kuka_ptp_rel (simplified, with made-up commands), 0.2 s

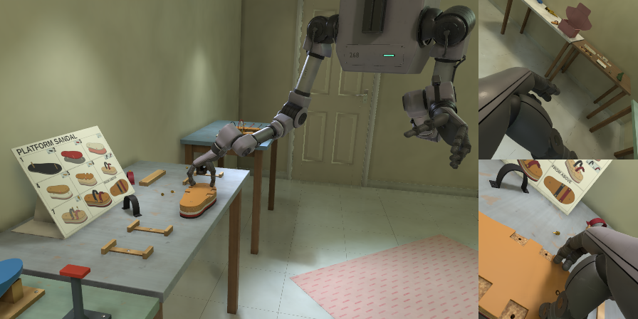R joints -1 16 78 -18 -58 68, 433 -476 60, 1 0 -100, 54 -84 0, 59, tips 15 10 124, 24 85 125, 5 83 125, -11 40 66, -27 38 60. L joints -22 -7 139 -25 -58 101, 409 308 351, 84 -29 -45, -22 -95 21, 96, tips 15 12 123, 26 -105 124, 5 -106 125, -16 -106 122, -40 -102 103. Torso joints 626. Base. Camera 1350 545 526, -72 -65 -26, -68 74 3

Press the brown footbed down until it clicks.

R: PTP_REL {A1 -0.13, A2 0.73, A3 2.31, A4 1.18, A5 -1.98, A6 -1.00}
R: GRIP(65.4)
R: SET_index({index_x 0.2, index_y 1.0, index_z -0.1})
R: SET_middle({middle_x 0.0, middle_y 1.6, middle_z 0.4})
L: PTP_REL {A1 0.19, A2 -0.67, A3 -0.11, A4 -0.10, A5 0.16, A6 -0.51}
